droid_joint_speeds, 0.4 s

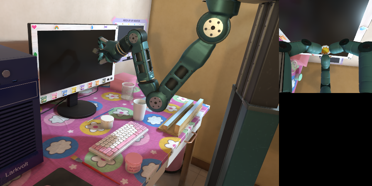R joints 9 20 140 -6 -112 47, 535 -163 352, 72 -67 -16, -27 -48 83, 17, tips 0 -17 136, 14 8 137, -14 8 137. Torso joints 638. Base. Camera 188 798 548, 14 -92 -36, -98 -19 11

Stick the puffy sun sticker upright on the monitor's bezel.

[-0.17, 0.38, -0.23, -0.26, 0.00, -1.06, 0.99, 0.000, 0.000, 0.000, 0.000, 0.000, 0.000, 0.000, 0.000, 0.000, 0.000, 0.000, 0.000, 0.000]
